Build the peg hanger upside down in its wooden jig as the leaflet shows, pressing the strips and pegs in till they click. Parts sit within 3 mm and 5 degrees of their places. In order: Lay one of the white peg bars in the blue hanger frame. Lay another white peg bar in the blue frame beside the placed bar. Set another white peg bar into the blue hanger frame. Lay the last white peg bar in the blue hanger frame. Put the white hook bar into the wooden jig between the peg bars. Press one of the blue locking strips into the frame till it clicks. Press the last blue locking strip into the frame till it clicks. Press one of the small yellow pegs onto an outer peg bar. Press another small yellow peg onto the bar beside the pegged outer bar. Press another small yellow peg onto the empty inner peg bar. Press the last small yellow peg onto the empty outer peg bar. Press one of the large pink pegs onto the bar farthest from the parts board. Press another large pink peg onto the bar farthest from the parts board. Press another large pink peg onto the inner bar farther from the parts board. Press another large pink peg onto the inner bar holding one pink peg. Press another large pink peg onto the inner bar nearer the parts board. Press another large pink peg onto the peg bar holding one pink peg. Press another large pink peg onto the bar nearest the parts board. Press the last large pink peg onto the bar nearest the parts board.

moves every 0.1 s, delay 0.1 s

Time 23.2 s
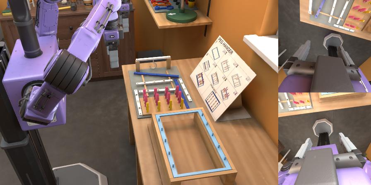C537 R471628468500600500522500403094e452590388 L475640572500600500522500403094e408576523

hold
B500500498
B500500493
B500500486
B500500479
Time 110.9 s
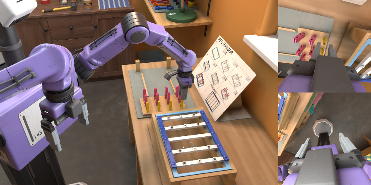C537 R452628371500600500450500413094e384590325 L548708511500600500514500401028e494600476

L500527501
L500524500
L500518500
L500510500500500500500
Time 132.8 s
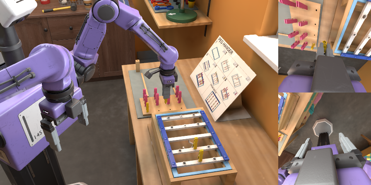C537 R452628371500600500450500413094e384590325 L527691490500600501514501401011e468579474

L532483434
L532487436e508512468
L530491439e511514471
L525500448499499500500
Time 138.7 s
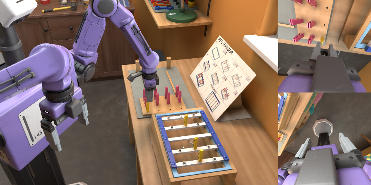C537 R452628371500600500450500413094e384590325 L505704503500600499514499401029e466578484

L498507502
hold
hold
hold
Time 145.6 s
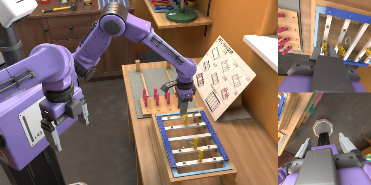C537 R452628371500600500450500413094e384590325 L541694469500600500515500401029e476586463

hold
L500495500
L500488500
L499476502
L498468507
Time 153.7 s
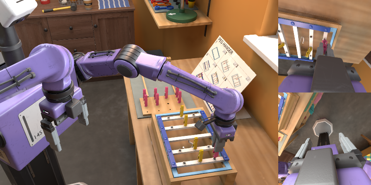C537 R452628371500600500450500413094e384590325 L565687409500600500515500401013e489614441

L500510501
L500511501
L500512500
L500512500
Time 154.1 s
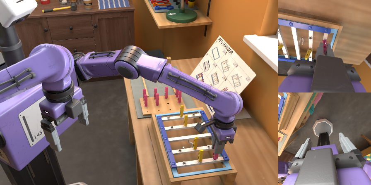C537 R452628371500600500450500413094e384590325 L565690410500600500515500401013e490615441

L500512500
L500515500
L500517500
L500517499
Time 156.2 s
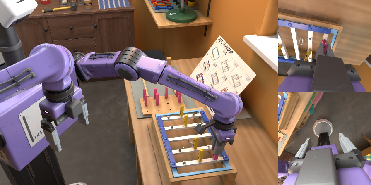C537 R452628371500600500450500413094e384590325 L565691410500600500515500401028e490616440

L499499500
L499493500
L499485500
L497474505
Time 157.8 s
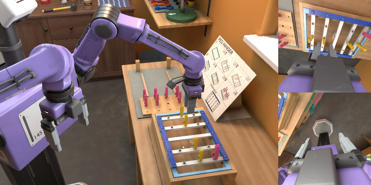C537 R452628371500600500450500413094e384590325 L545679457501600500515499401028e471585455

L467507569e487485526
L467508569e489488526
L467508569
L467509569
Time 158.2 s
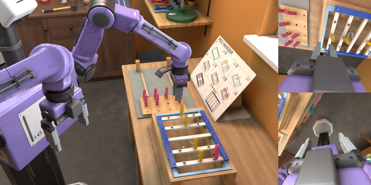C537 R452628371500600500450500413094e384590325 L535681479501600500515499401028e467580464

L467512569e496495526
L467517568e502498522
L469523566501501500500e510503519
L472531560e518507520
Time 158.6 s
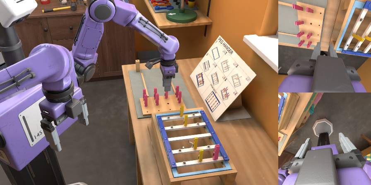C537 R452628371500600500450500413094e384590325 L525685501500600499514499401028e465577473

L476537552e522511524
L482541539
L488540526
L493532514
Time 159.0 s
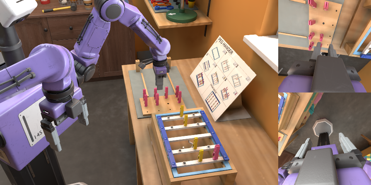C537 R452628371500600500450500413094e384590325 L518698517500600499514499401028e473581483

L497523507
L499513502
hold
hold
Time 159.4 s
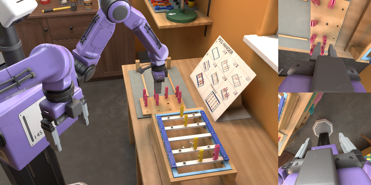C537 R452628371500600500450500413094e384590325 L517704519500600500513500401028e476583486

hold
hold
L500504500
L500509500
L500518500
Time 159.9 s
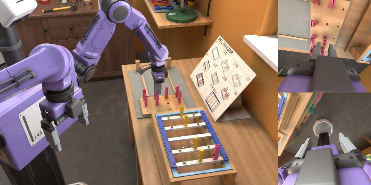C537 R452628371500600500450500413094e384590325 L517705519501600500514500401028e476584486

L500524500
L500526500
L500523500
L500517500
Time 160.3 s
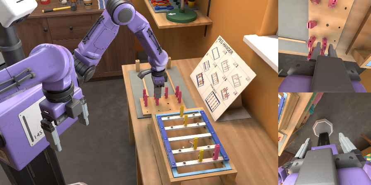C537 R452628371500600500450500413094e384590325 L517713519500600500514500401028e481588489

L499512500
hold
hold
L500501500
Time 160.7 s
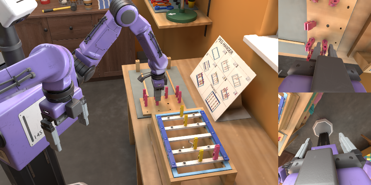C537 R452628371500600500450500413094e384590325 L517716519500600500513500401028e482589491

L500500500500500500472
hold
hold
hold
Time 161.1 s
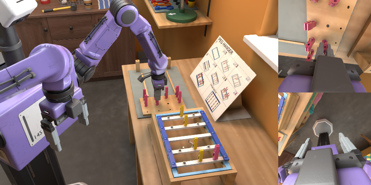C537 R452628371500600500450500413094e384590325 L517716519500600500513500401013e483589491

L500499500
L500494500
L500486499
L500470496
L501456491
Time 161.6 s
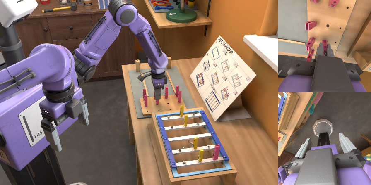C537 R452628371500600500450500413094e384590325 L517713519501600500514500401013e482588490

L504447480
L506445468
L508450455
L510457444e471487452
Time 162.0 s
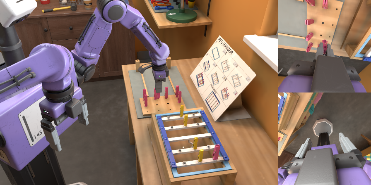C537 R452628371500600500450500413094e384590325 L518697512501600500514500401013e473581481

L512467436499499501500e475493453
L513475431
L513482429
L513486427
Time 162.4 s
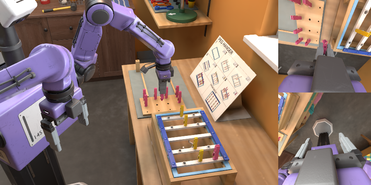C537 R452628371500600500450500413094e384590325 L522687493500600501514501401013e464578467

L514489426
L514491426
L514492426
L514492425
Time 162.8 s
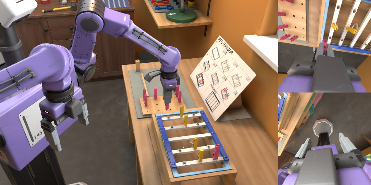C537 R452628371500600500450500413094e384590325 L526683470500600501515501401013e459579456

L514492425e499505487
L514492425e504504494
L514492425e510504499
L514493425e514506499
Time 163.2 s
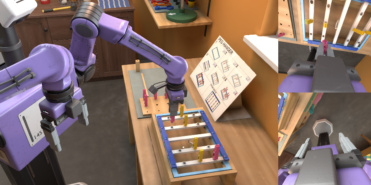C537 R452628371500600500450500413094e384590325 L529680447500600501515501401013e458581450

L514494425e518510496
L514497426e522513495
L514502429e524518490
L513508434e527521489
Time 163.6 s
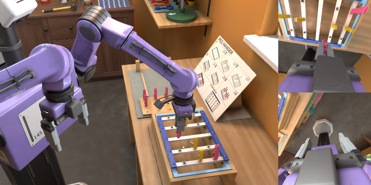C537 R452628371500600500450500413094e384590325 L533678424500600501515501401013e462584448

L511515446e524522488
L508520460e520520488
L505521476
L502518488
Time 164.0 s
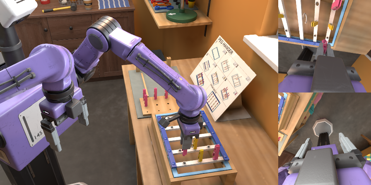C537 R452628371500600500450500413094e384590325 L536683407500600500515500401013e470590444

hold
L500506498
hold
L500501500
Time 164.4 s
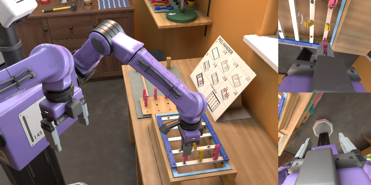C537 R452628371500600500450500413094e384590325 L537687405500600500515500401013e472593442

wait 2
L500501501
L501503500
L501506500
L501509500
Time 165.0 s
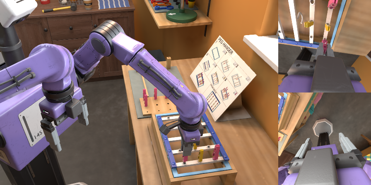C537 R452628371500600500450500413094e384590325 L537687405500600500515500401013e472593442

L501511500
L500511500
L500511500
L500512500
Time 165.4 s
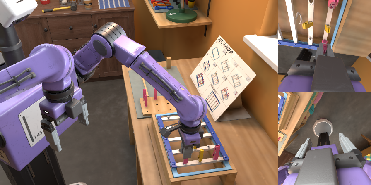C537 R452628371500600500450500413094e384590325 L537691405500600500515500401013e473595441

L500514500
L500517500
L500519500
L500520500
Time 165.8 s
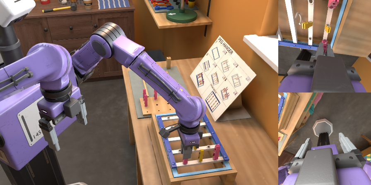C537 R451628371501600500450500413094e384590325 L537691405501600499515499401013e473595441

hold
L500518500
L500510500
L500503500
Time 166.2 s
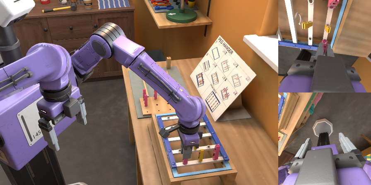C537 R451628371501600500450500413094e384590325 L537691405502600499515499401013e474595441

L500501500
L500501500501500501500
hold
hold
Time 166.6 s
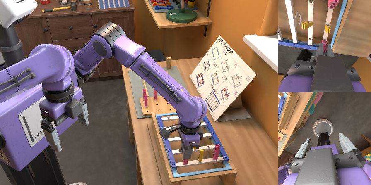C537 R452628371500600500450500413094e384590325 L537691405501600500515500401013e473595441

hold
L500501500500500500515
hold
hold
hold
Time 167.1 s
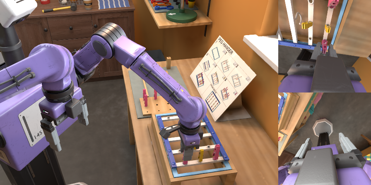C537 R452628371500600500450500413094e384590325 L537691405501600500515500401028e473595441

L500499500
L500493500
L500486501
L500474506
L500466514
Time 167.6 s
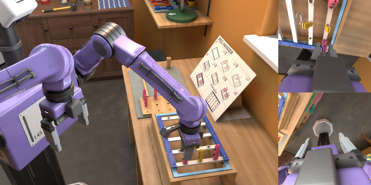C537 R452628371500600500450500413094e384590325 L537690405501600500515500401028e473594441

L502466531
L503472549
L503482563
L504490571
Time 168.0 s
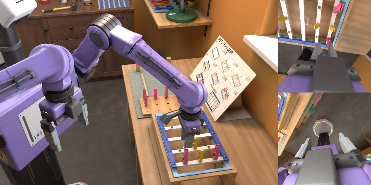C537 R452628371500600500450500413094e384590325 L538679415501600500515500401028e469586450

L504497574
L504501576
L504504576
L504506576
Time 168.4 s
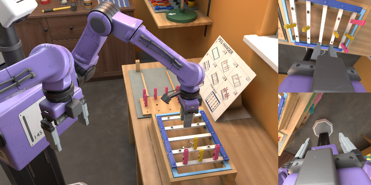C537 R452628371500600500450500413094e384590325 L540677438501600500515500401028e469582462

L504507576
L504507576
L504507576
L504507576
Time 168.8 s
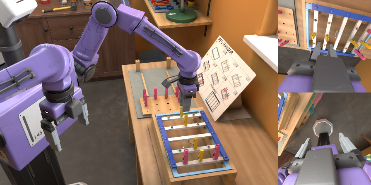C537 R452628371500600500450500413094e384590325 L542679462501600500515500401028e471580474

L504507576
L504508575
L504509575
L504512575501501500500
